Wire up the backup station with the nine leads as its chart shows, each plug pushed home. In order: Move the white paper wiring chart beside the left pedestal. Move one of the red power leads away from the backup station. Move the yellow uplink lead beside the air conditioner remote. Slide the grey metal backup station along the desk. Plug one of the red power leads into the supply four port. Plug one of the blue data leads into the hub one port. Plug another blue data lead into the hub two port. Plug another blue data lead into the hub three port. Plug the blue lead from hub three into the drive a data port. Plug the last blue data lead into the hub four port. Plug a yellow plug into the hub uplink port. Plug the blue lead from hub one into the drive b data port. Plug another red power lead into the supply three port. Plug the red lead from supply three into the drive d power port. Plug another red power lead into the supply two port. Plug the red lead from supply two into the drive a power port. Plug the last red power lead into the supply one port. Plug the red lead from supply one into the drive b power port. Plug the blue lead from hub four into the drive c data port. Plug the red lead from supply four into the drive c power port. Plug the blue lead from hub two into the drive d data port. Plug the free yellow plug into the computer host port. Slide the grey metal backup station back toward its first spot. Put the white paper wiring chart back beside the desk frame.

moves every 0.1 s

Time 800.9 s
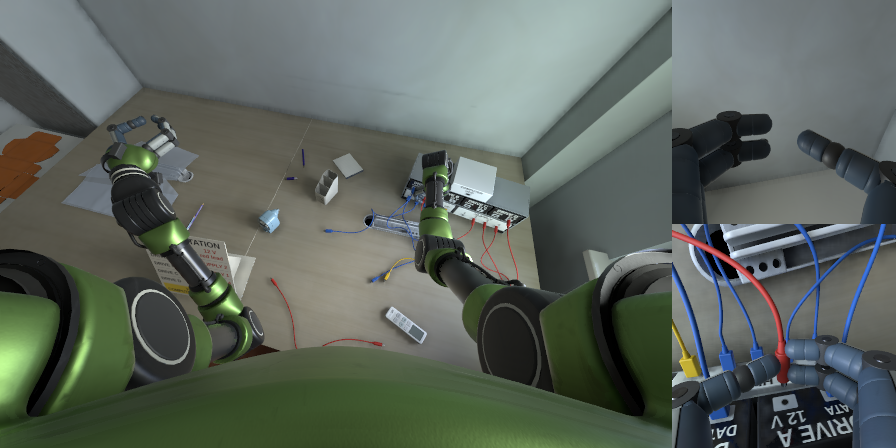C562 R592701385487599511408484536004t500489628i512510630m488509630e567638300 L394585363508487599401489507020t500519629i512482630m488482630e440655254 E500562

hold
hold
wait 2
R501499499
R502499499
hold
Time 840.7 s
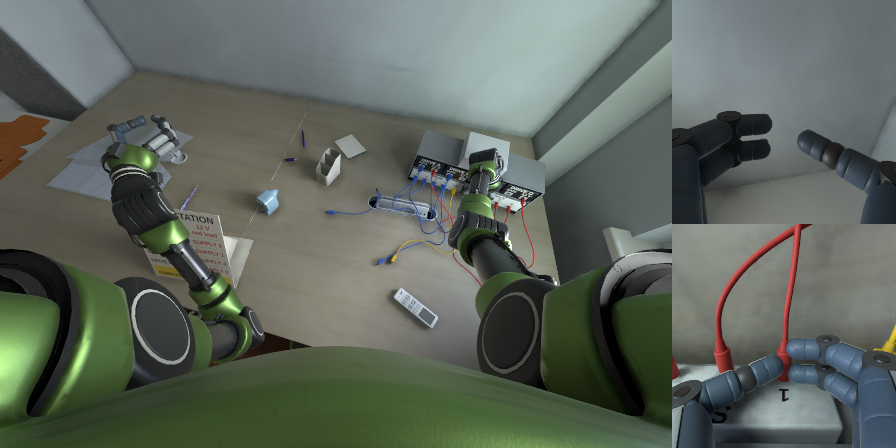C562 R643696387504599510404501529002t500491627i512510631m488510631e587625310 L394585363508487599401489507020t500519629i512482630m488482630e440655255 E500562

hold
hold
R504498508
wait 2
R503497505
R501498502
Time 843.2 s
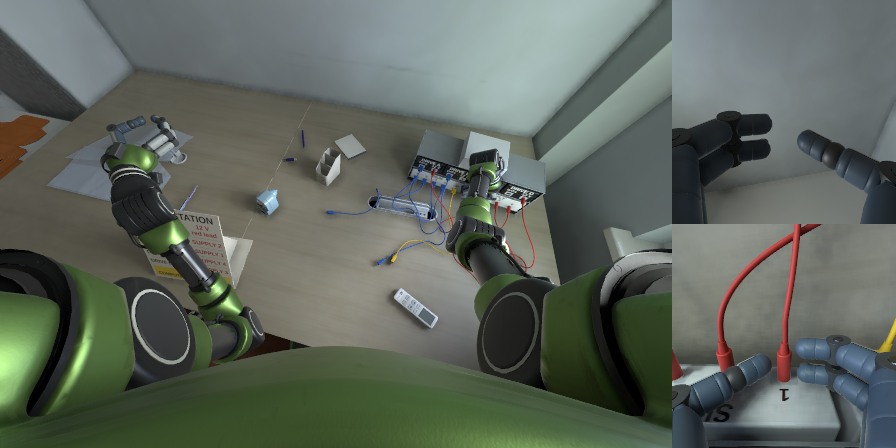C562 R642696385505599511404501529021t500480629i512518630m488518631e586627307 L394585363508487599401489507020t500519629i512482630m488482630e440655254 E500562

Rt500499500m500501500
hold
R498497495
R496493489
R493485483
R492476481
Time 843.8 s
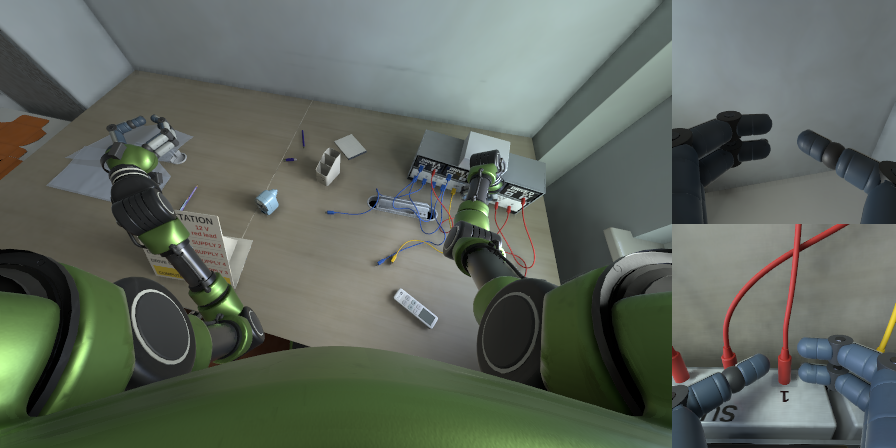C562 R641694382505599511404501529021t500480629i512519631m488518631e584631303 L394585363508487599401489507020t500519629i512482630m488482630e440655254 E500562

R492463482
R493451485
R494440489501499500500
R494435494504498500500
R490433498512496499500
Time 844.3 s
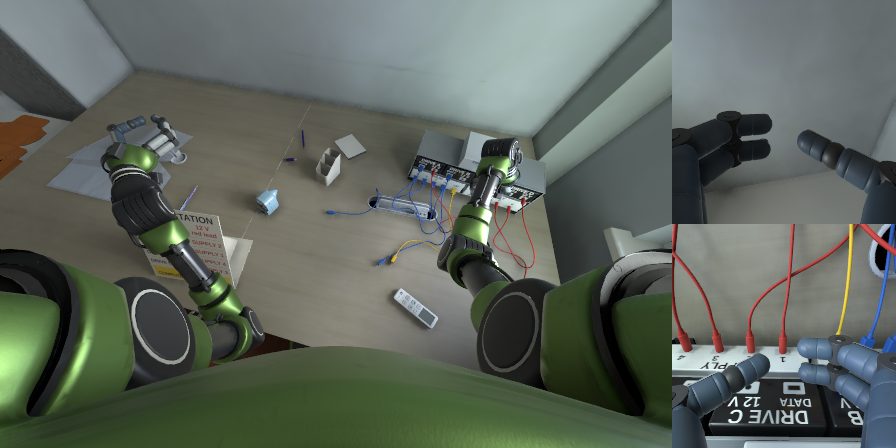C562 R638672376505599514404501528021t500480629i512519631m488518631e581636298 L394585363508487599401489507020t500519629i512482630m488482630e440655254 E500562

R486433501520493497500
R480433497528490496500
R477433492533487495500
R475432485537486494500
R474432479538486493500
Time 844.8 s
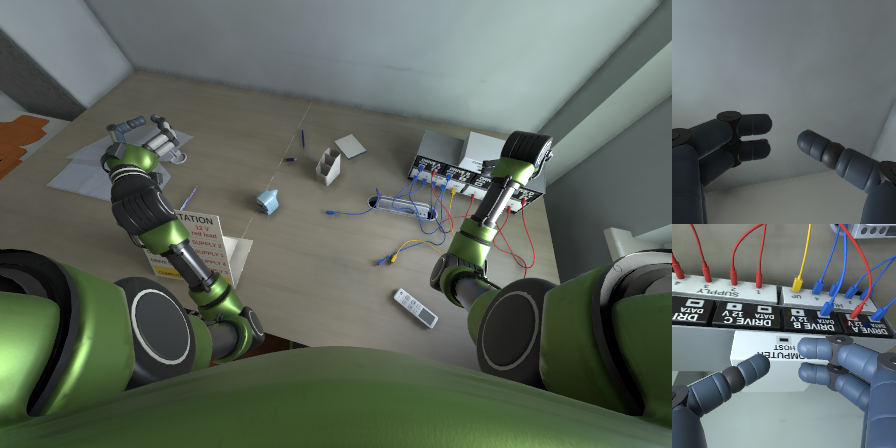C562 R630641375505584554401498512021t500480629i512519631m488518631e577645286 L394585363508487599401489507020t500519629i512482630m488482630e440655254 E500562

R475433475539486492500
R475434474540487492500
R477434477541489493500
R478435481541491495500
R478437486541493497500
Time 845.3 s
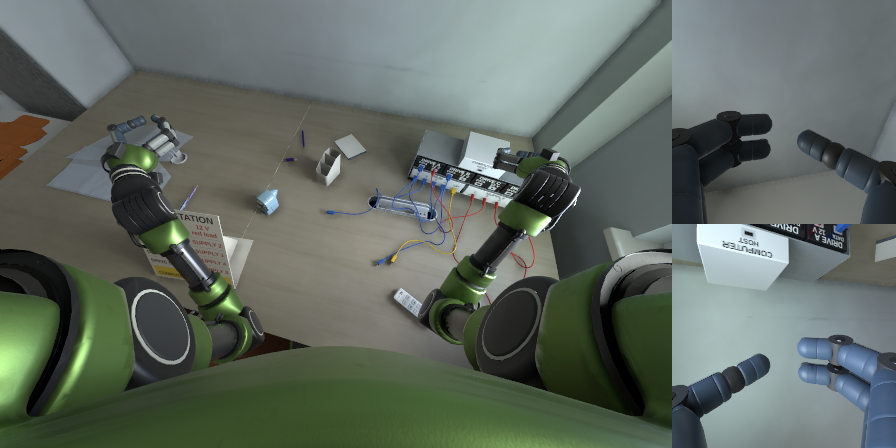C562 R619610366499538593400508496021t500480629i512519631m488518631e569653265 L394585363508487599401489507020t500519629i512482630m488482630e440655255 E500562

R477440489539493499500
R478447492535494500500
R479455494530494501500
R485470496520496501500
hold
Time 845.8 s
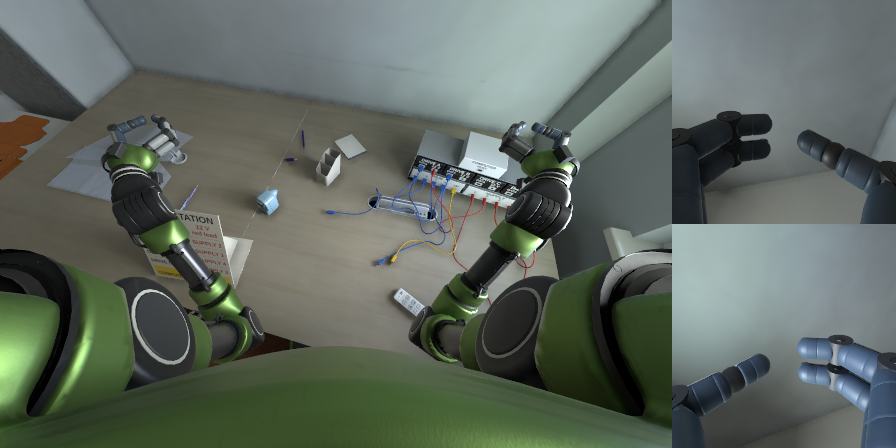C562 R610588363491492599401511492021t500480629i512519631m488518631e562655256 L394585363508487599401489507020t500519629i512482630m488482630e440655255 E500562

R498495499504499500500
hold
hold
hold
R500498499 L500497499
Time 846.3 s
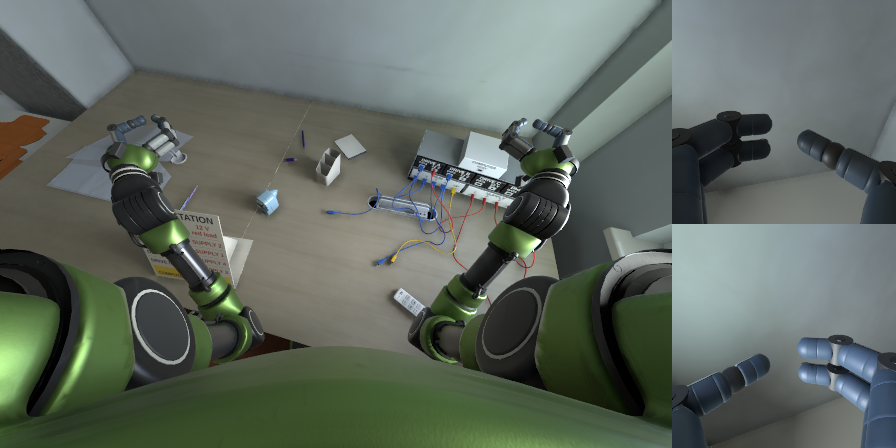C562 R609586363490487599401511491021t500480629i512519631m488518631e562655255 L394585363508487599401489507020t500519629i512482630m488482630e440655255 E500562

R500493499e500494500 L500493499e500494500
R500487499e500487500 L500487499e500487500
R500480499e500480499 L500481498e501480499
R500476498e501477501 L500476498e500477500
R500470498e503475504 L500470498e498475504
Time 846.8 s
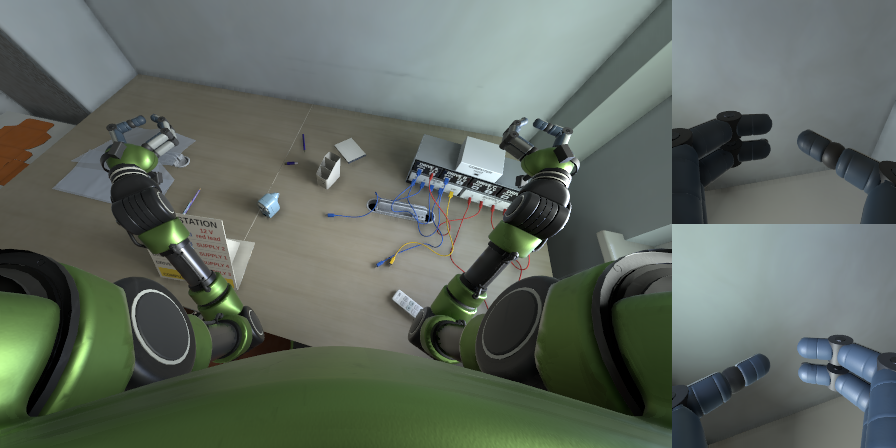C562 R609585363489487599401511491021t500480629i512519631m488518631e562656255 L394585363508487599401489507020t500519629i512482630m488482630e440656255 E500562

R500470499e503475504 L500470499e497475505
R500472499e502475503 L500472499e498475503
R500475499e501476501 L500475499e500476501
R500476498e500476500 L500476499e500476500
R500476498e500476500 L500475498e500476500
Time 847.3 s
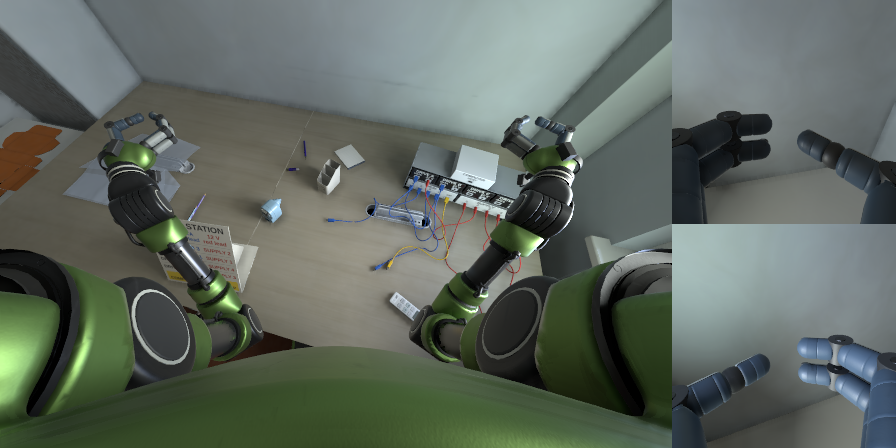C562 R609584363489487599401511491021t500480629i512519631m488518631e563655256 L394584363508487599401489507020t500519629i512482630m488482630e439655256 E500562

R500475498e500476501 L500474498e500476501
R500475499e500476501 L500475499e500476500
R500476499e500476500 L500477499e501476499
R500476499e500476500 L500476499e500476499
R500476499e500476499 L500477499e501476499
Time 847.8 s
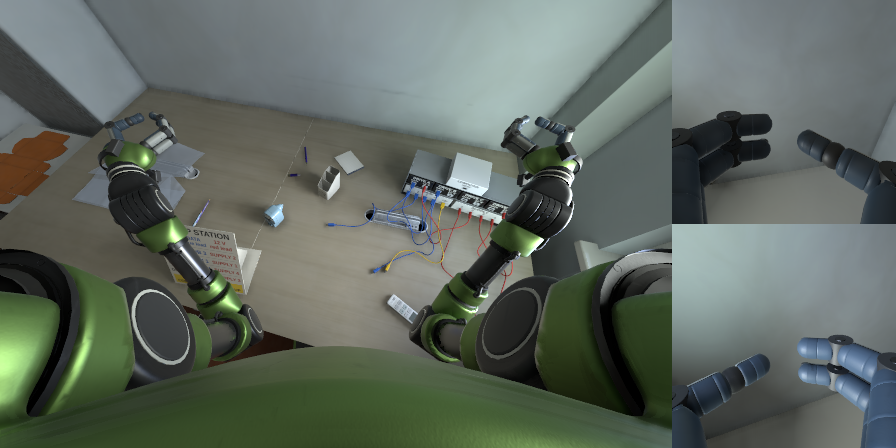C562 R609584363490487599401511491021t500480629i512519631m488518631e563656256 L394584363508487599401489507020t500519629i512482630m488482630e439656256 E500562

R500475498e500475500 L500475498e500475500
R500474498e501475501 L500474498e500475501
R500474498e501475501 L500474498e499475501
R500476499e500476500 L499476499e500476500
R500477499e500476500 L500477499e500476499
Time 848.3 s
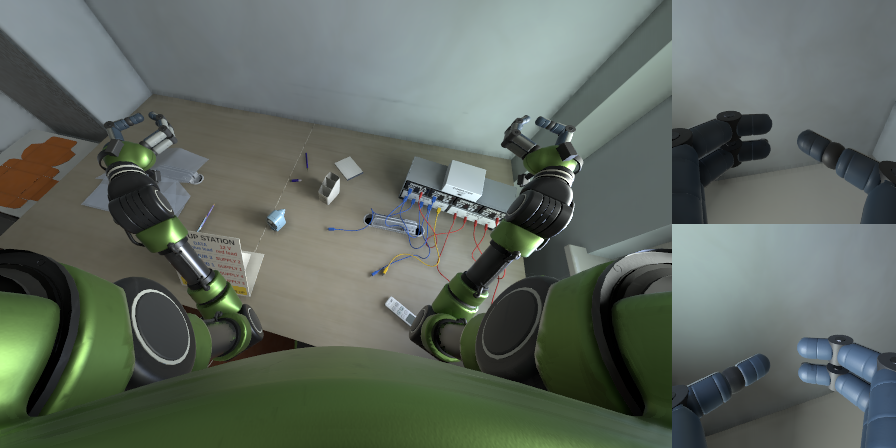C562 R609584363490487599401511491021t500480629i512519631m488518631e563656256 L394584363508487599401489507020t500519629i512482630m488482630e439656256 E500562

R500477499e500476500 L500476499e500476500
R500475499e500476501 L500475499e500476500
R500476498e500476499 L500476498e501476499
R500480498e498476497 L500481498e503476496
R500487498e497482496 L500487498e503482495
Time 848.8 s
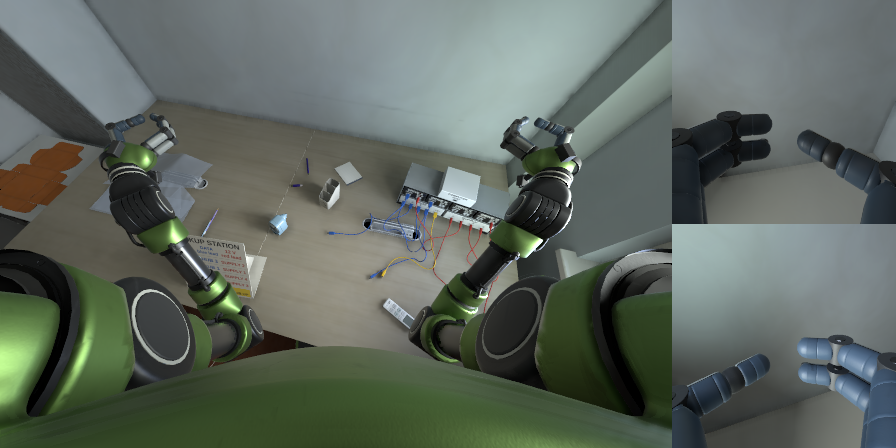C562 R609585363489487599401511491021t500480629i512519631m488518631e563655256 L394584363508487599401489507020t500519629i512482630m488482630e440655255 E500562

R500493499e498490498 Le502490497
L500497499
hold
R500499499
hold
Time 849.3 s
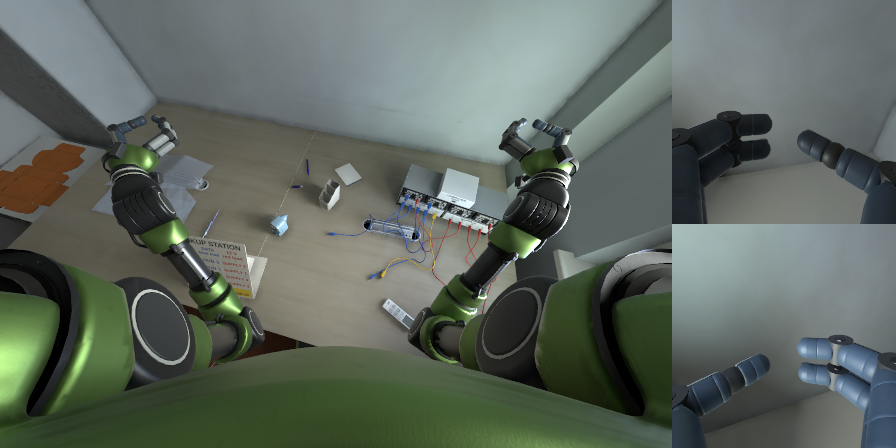C562 R609586363490487599401511491021t500480629i512519631m488518631e562655255 L394586363508487599401489507020t500519629i512482630m488482630e440655254 E500562

hold
hold
B501499492
B501497477
B500495460
B500494447
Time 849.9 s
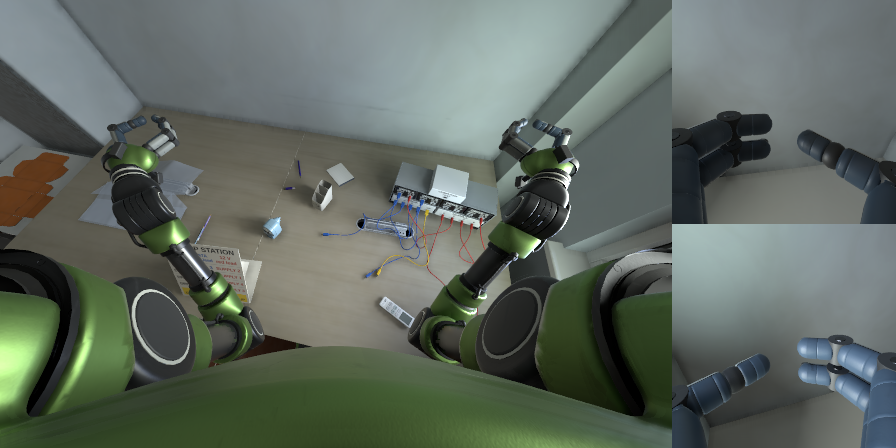C562 R609586363490487599401512491021t500480629i512519631m488518631e563655255 L395586363508487599401489507020t500519629i512482630m488482630e441655254 E500562

B500493439
B500492434
B500492433
B500493438
B500495447
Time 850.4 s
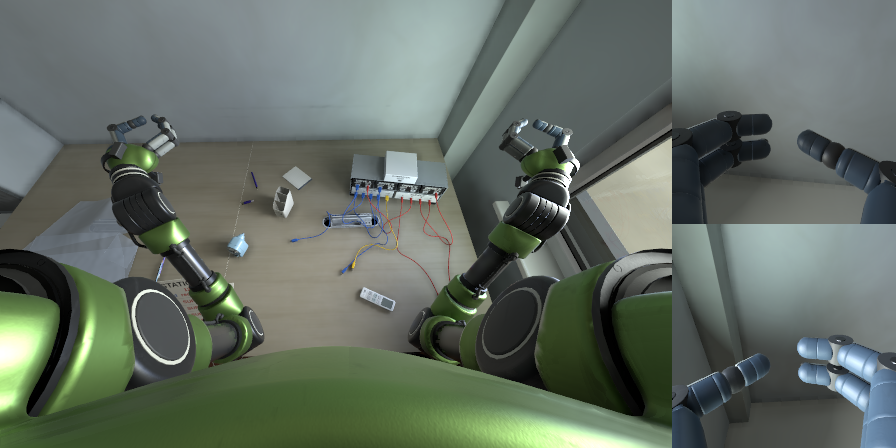C562 R609586363489487599401511491021t500480629i512519631m488518631e562655253 L394585363508487599401489507020t500519629i512482630m488482630e441655256 E500562

B500496459
B500497473
hold
hold
hold
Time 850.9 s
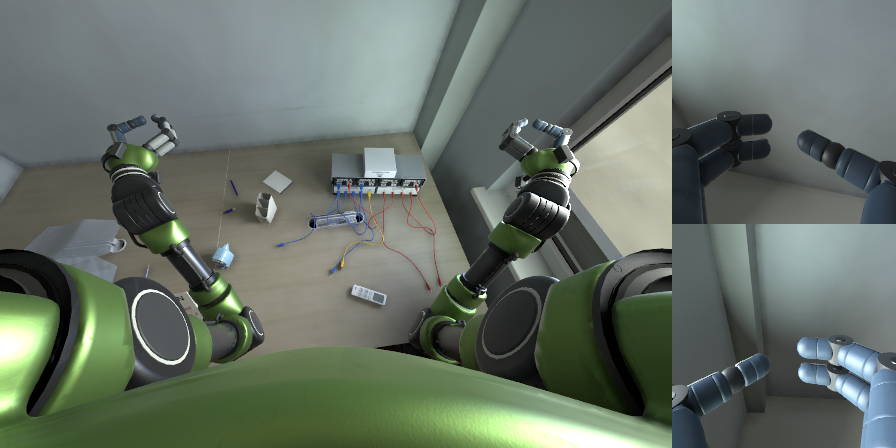C562 R609586363489487599401511491021t500480629i512519631m488518631e562655255 L394585363508487599401489507020t500519629i512482630m488482630e440655254 E500562

hold
hold
hold
R500502499499500501500t500499500i500501500m500501500
R494514500496501507500t500498500i500502500m500502500
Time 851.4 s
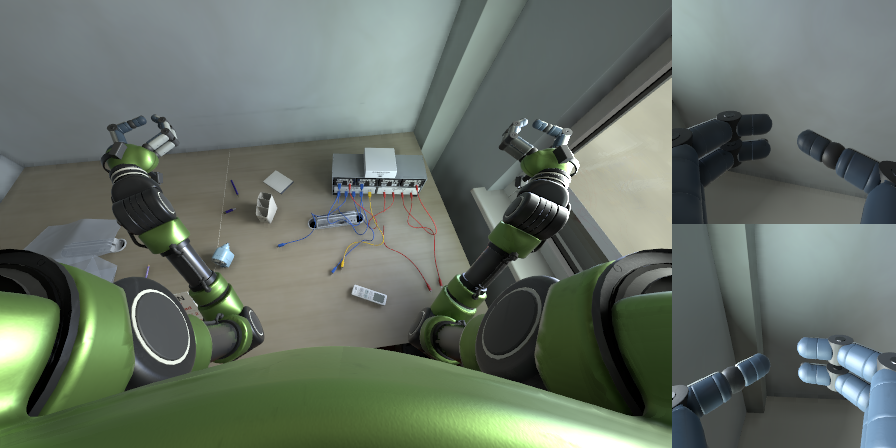C562 R609586363490487599401511491022t500480629i512519631m488519631e562655255 L394585363508487599401489507020t500519629i512482630m488482630e440655254 E500562

R486528501492502514500
R481543500489504522500i500501500
R481553496487507527500
R485561491486511532500
R489564486487515534500
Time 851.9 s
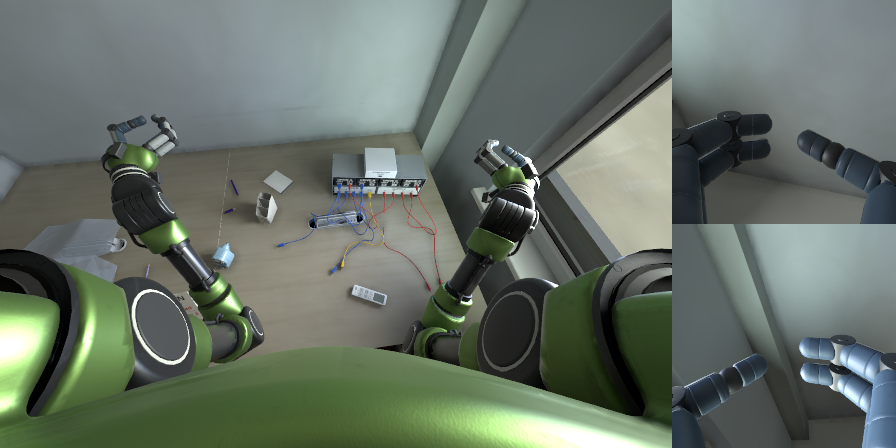C562 R602606363500502600403476500025t500478629i512521631m488520631e556656247 L395585363508487599401489507020t500519629i512482630m488482630e440655254 E500562

R494566481488518534500
R498567478489521534500
R501567475491523534500
R502567474492524533500
R502568473493525532500
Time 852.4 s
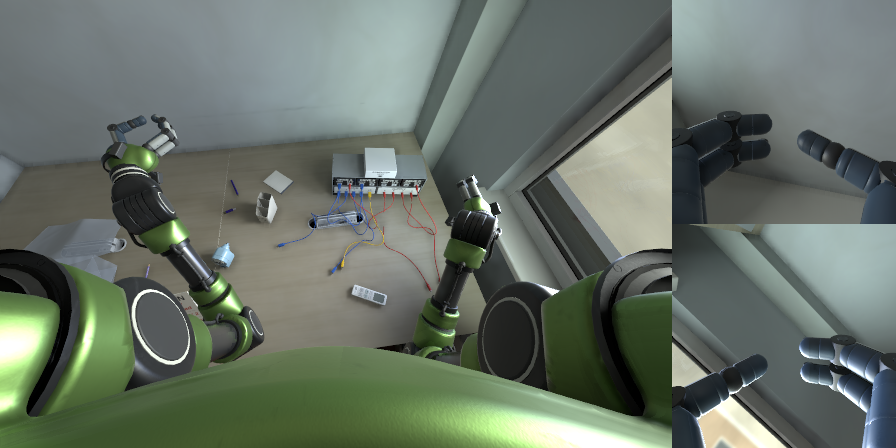C562 R602637353525524594434433534025t500478629i512521631m488520631e553655236 L395585363508487599401489507020t500519629i512482630m488482630e440655255 E500562

R502569473493526531500
R501569474493526531500
R499569475493526531500
R496568477493527531500
R494567478493527531500
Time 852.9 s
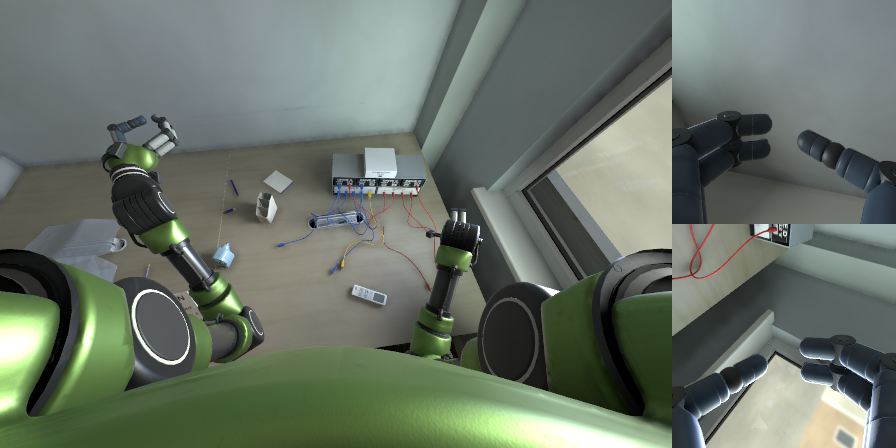C562 R602666343542547578485419557025t500478629i512521631m488520631e551654232 L395585363508487599401489507020t500519629i512482630m488482630e440655255 E500562

R491564481493527531500
R488561484494527531500
R485556488494528531500
R483552491493527530500
R482545496493526529500
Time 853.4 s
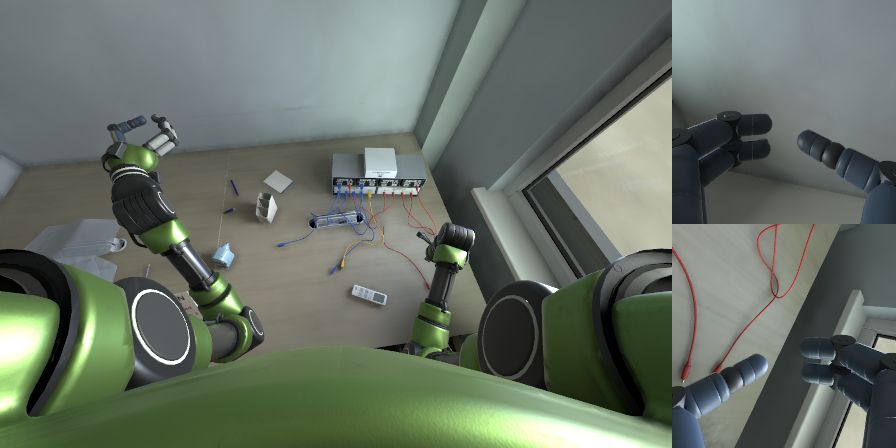C562 R597695335541574553548433557025t500478629i512521631m488520631e552655237 L395585363508487599401489507020t500519629i512482630m488482630e440655255 E500562

R482539499494524528500
R484530502495521525500
R486522503496517520500
R491512502497511513500
hold
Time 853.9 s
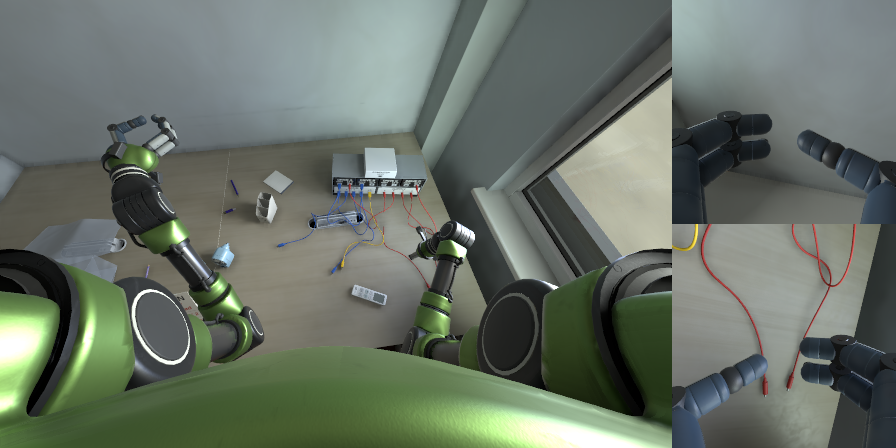C562 R589712335523592533585465538025t500478629i512521631m488520631e555656244 L395585363508487599401489507020t500519629i512482630m488482630e440655254 E500562

hold
hold
hold
B496499496
B483497484
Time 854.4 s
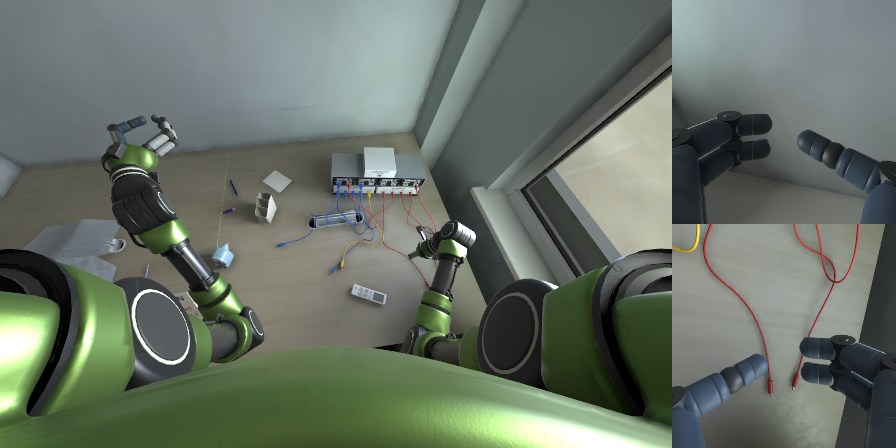C562 R589712335522592532586466537025t500478629i512521631m488520631e556656244 L395586363508487599401489507020t500519629i512482630m488482630e441655254 E500562

B469494470
B461492463
B462494465
B472497475
hold
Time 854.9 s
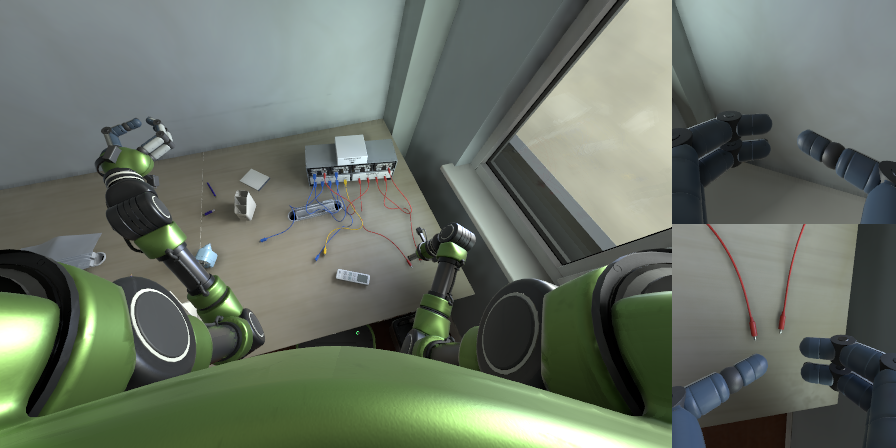C562 R583712332520592533587467537025t500478629i512521631m488520631e546656242 L391583360508486599401487507020t500519629i512482630m488482630e433655253 E500562

hold
hold
hold
hold
hold
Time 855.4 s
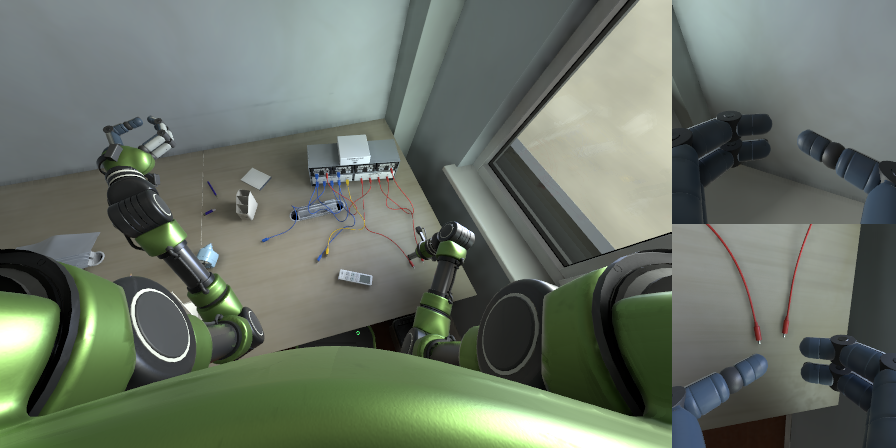C562 R586712331521592532586467538025t500478629i512521631m488520631e552656238 L393586360509487599401488507020t500519629i512482630m488482630e437655248 E500562

hold
hold
hold
hold
hold
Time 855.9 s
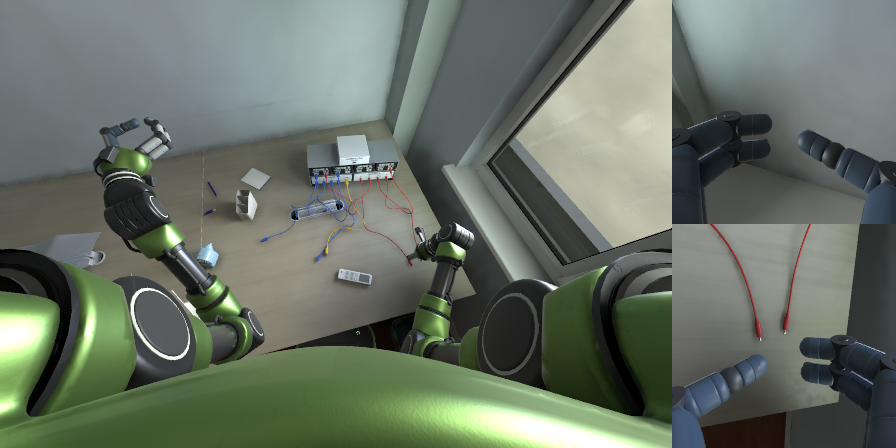C562 R586711332522592533586466538025t500478629i512521631m488520631e552656240 L392585360508486599401489507020t500519629i512482630m488482630e438655251 E500562

hold
R501515500495501505500 L501500498
R499529500490502510500
R499543502485503513500
R499549503482502513500
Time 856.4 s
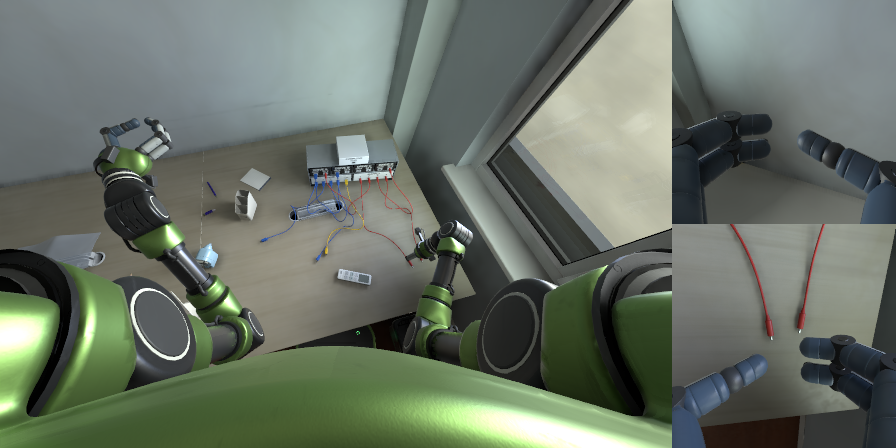C562 R585721332513597522590479539025t500478629i512521631m488520631e554656247 L392585360508487599401488507020t500519629i512482630m488482630e437655250 E500562

R501549504481501511500
R501545503482499508500
R501538501484497504500
R500529499487496501500
R499516498492497499500
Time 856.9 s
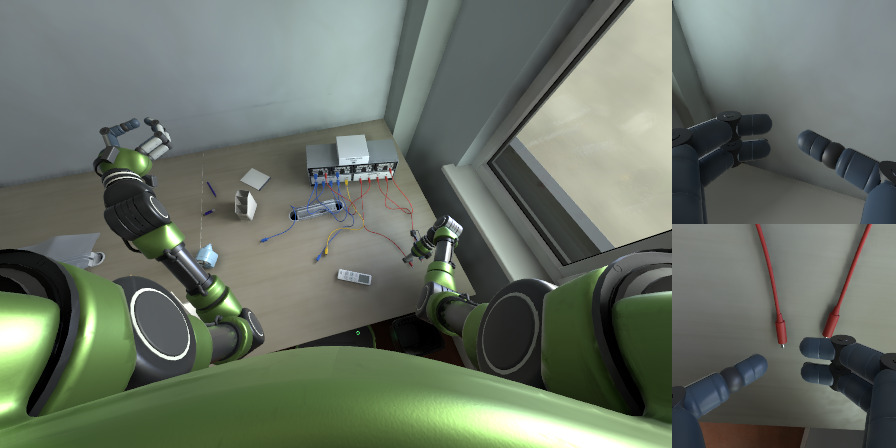C562 R586742332502600494590501544025t500478629i512521631m488520631e564652268 L391585359508487599401488507020t500519629i512482630m488482630e437655250 E500562

R498506498
hold
hold
hold
hold
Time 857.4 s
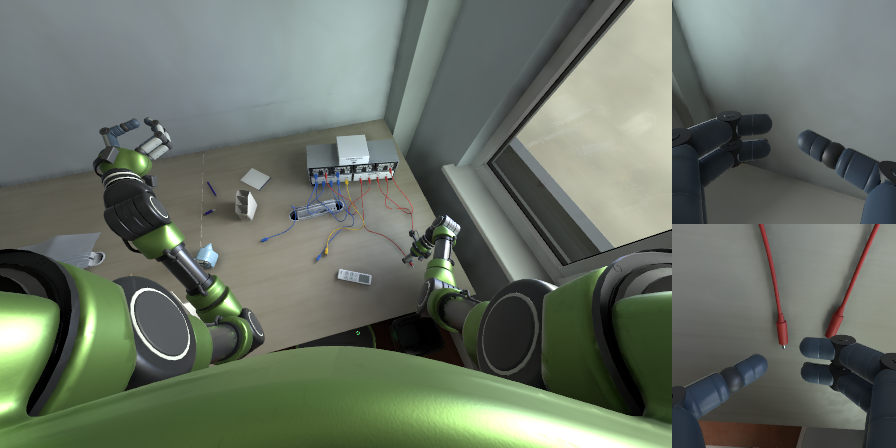C562 R586742333503600492590500544025t500478629i512521631m488520631e565651270 L392585359508487599401489507020t500519629i512482630m488482630e437655250 E500562

hold
R498500499
hold
R498500498
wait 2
R498510498
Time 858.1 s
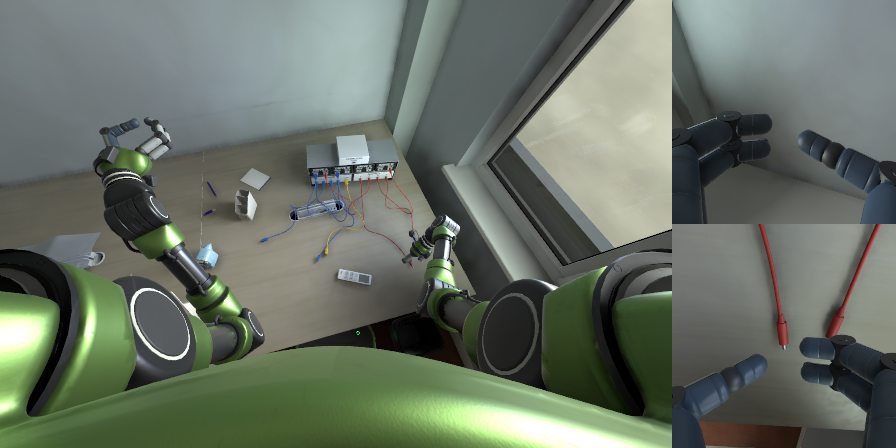C562 R586743333503600493590500544025t500478629i512521631m488520631e565651270 L391585359508487599401489507020t500519629i512482630m488482630e437655250 E500562

R498520498
R497525497
R497523497501500500500
R497520497
R498515497
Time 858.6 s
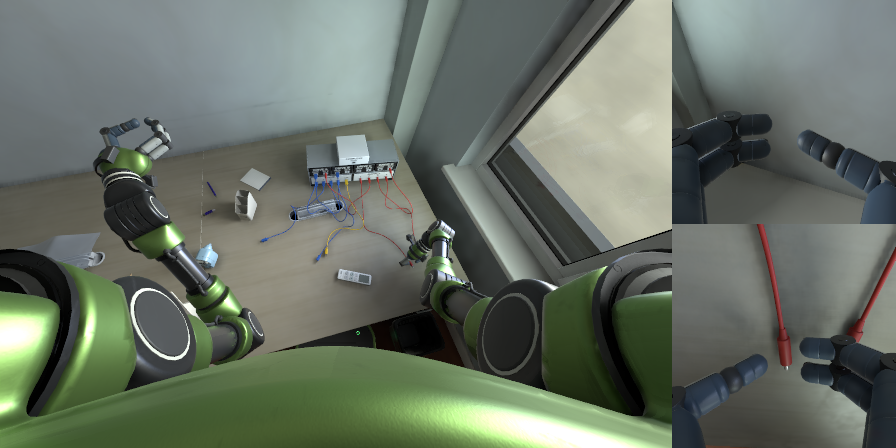C562 R585753332503600493590500544025t500478629i512521631m488520631e567649276 L391585359508487599401488507020t500519629i512482630m488482630e437655250 E500562

R499511497
R499507497
R498504497
hold
hold
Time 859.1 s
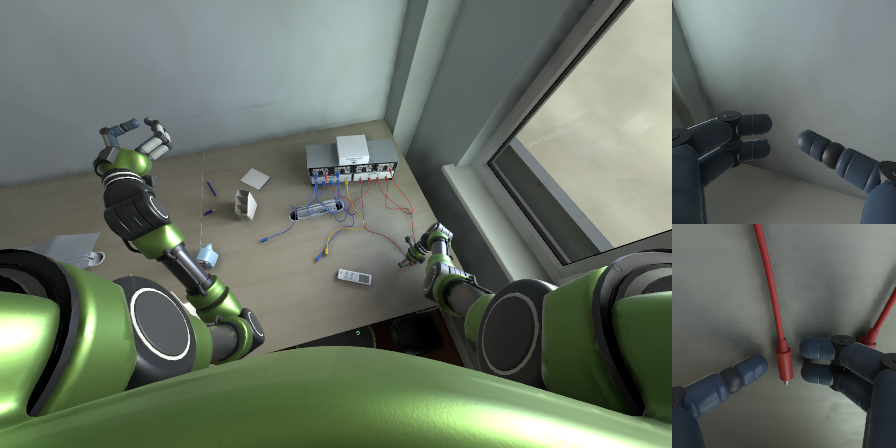C562 R585757332503600493590500544025t500479629i512520630m488520631e569647280 L391585359508487599401488507020t500519629i512482630m488482630e437655250 E500562

Rt500500501
hold
Rt500503501i500496500m500496500
Rt500504501i500495500m500495500
R498499497500500499500t500504501m500495500
Rt500504501i500495500m500495500
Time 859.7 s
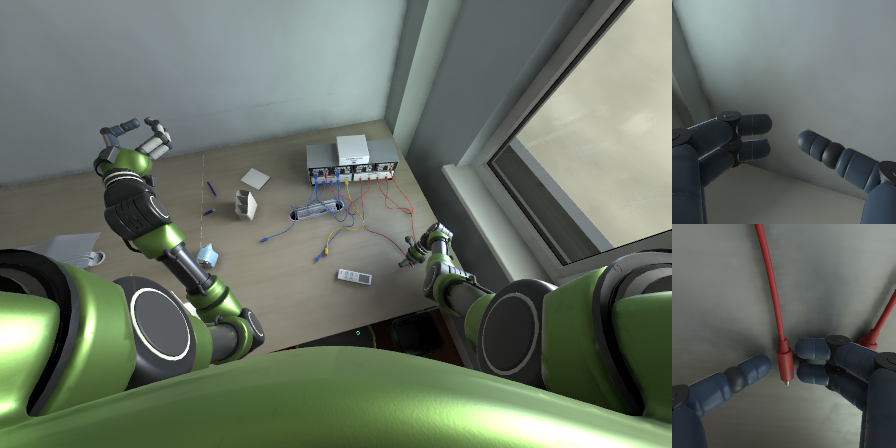C562 R585757332503600493590500544017t500482629i512516630m488516631e570647280 L392585360508487599401489507020t500519629i512482630m488482630e437655250 E500562

Rt500504500i500495500m500495500
Rt500504500i500495500m500495500
Rt500504501i500495500m500495500
Rt500504501i500495500m500495500
Rt500501499i500499499m500498498
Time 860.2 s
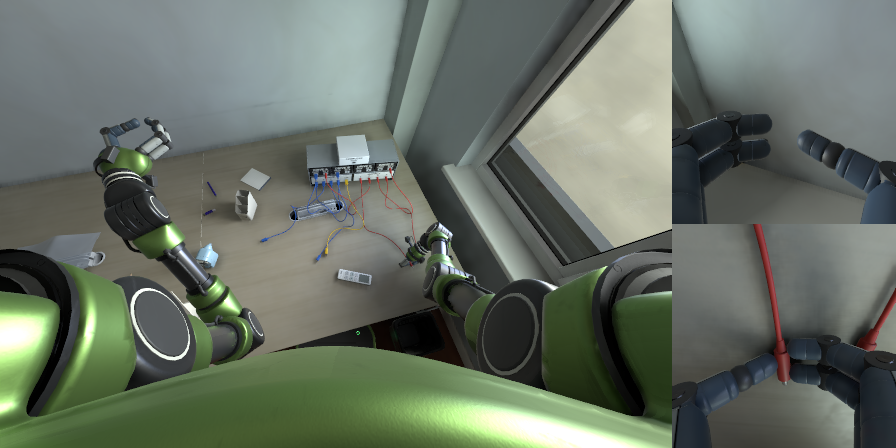C562 R585757332503600493590500544008t500486629i512511631m488511631e569647280 L392585360508487599401489507020t500519629i512482630m488482630e437655250 E500562

Rt500507495i500495496m500494496
Rt500512491i500491493m500490493
Rt500513491i500490494m500490494
Rm500490494
Rt500511493i500490495
